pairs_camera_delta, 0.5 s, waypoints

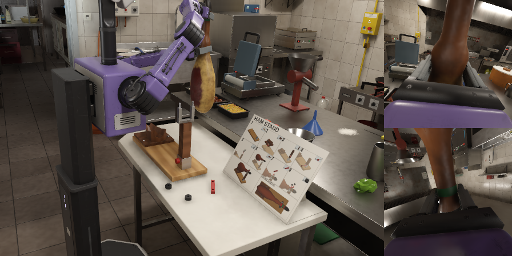R 76 -563 1711, 42 -9 90, -89 -21 40, 47. L 72 -420 1766, 89 -29 35, 44 35 -83, 73. Base. Camera 774, 4 -92 -38

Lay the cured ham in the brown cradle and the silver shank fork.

R: position x=+5 y=-8 z=-2 rotation rx=+0.9 ry=+0.2 rz=+0.0 grip=-9 | L: position x=+4 y=-4 z=-1 rotation rx=+0.8 ry=+0.3 rz=-0.5 grip=-9 | base forward=-78 left=+0 turn_left=+0.3
